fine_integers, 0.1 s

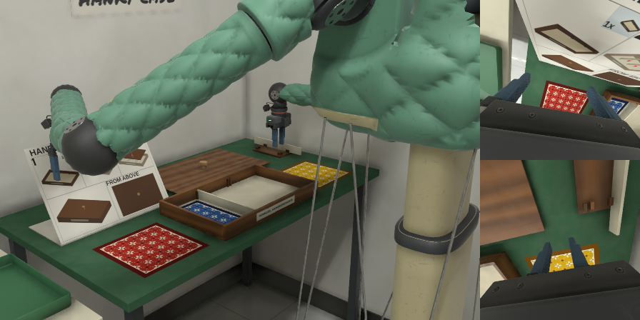R 714 -576 90, 0 0 -100, -7 -100 0, 34. L 814 342 208, 0 0 -100, 0 -100 0, 110. Base. Camera -465 1204 726, 58 -75 -32, -79 -61 -1
71409,-57640,8955,-31370,1128,-37,3384,81449,34170,20801,-31412,2,35,11000,0,0,0

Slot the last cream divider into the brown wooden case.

73360,-62990,8810,-31352,1267,-6,3384,81450,34165,20803,-31420,2,36,11000,-3,-1,1
